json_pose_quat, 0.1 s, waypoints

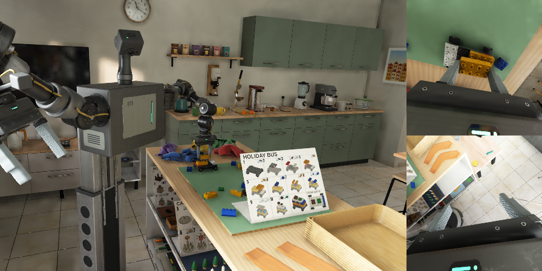R 456 -672 490, 49 27 -83, 40 -91 -6, 110. L 155 565 103, 1 0 -100, -60 -80 0, 62. Base. Camera 975 -1013 702, -45 85 -26, 88 48 5
{"right": {"position": [0.456, -0.672, 0.490], "rotation": [0.087, -0.938, -0.190, -0.277], "gripper": 0.110}, "left": {"position": [0.155, 0.565, 0.103], "rotation": [0.001, 0.948, -0.317, 0.004], "gripper": 0.062}, "base": [0.000, 0.000, 0.000]}

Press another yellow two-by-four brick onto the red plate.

{"right": {"position": [0.456, -0.672, 0.489]}, "left": {"position": [0.127, 0.571, 0.097], "rotation": [0.001, 0.940, -0.341, 0.003], "gripper": 0.052}, "base": [0.000, 0.000, -0.001]}
